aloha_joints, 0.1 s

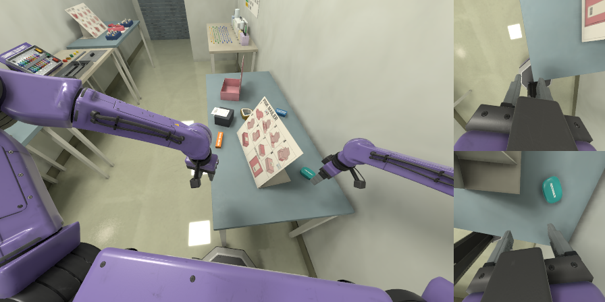R joints 126 64 32 104 -60 -67 12, 488 -359 162, 7 7 -99, 58 -81 -2, 73. L joints 141 28 40 127 -47 -59 79, 392 119 248, 6 -1 -100, -13 -99 0, 34. Torso joints 821. Base. Camera 125 9 750, 61 7 -79, 12 -99 0
[2.464, 0.489, 0.695, 2.214, -0.825, -1.037, 1.374, 0.36, 2.199, 1.116, 0.555, 1.821, -1.055, -1.162, 0.210, 0.78, 0.821, 0.000, 0.000, 0.000]

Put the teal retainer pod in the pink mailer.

[2.462, 0.488, 0.695, 2.213, -0.824, -1.038, 1.373, 0.36, 1.960, 0.989, 0.666, 1.501, -0.928, -1.085, -0.184, 0.84, 0.821, 0.000, 0.000, 0.000]
